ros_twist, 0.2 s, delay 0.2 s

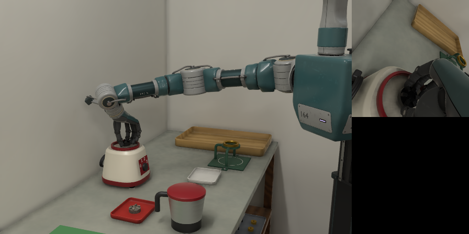R 537 -517 153, -1 0 -100, -77 -64 1, 29, tips 12 26 124, 23 70 125, 5 71 125, -13 65 122, -28 67 109. Base. Camera 795 840 579, -32 -92 -23, -95 32 0

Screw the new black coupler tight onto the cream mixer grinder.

twist: {linear: {x: 0.000, y: 0.000, z: 0.000}, angular: {x: 0.00, y: 0.00, z: 0.00}}
gripper: {position: 0.014}
thumb: {thumb_x: 0.000, thumb_y: 0.000, thumb_z: 0.000}
index: {index_x: 0.000, index_y: 0.000, index_z: 0.000}
middle: {middle_x: 0.000, middle_y: 0.000, middle_z: 0.000}
ring: {ring_x: 0.000, ring_y: 0.000, ring_z: 0.000}
little: {little_x: 0.000, little_y: 0.000, little_z: 0.000}
cmd_vel: {linear: {x: 0.000, y: 0.000}, angular: {z: 0.00}}
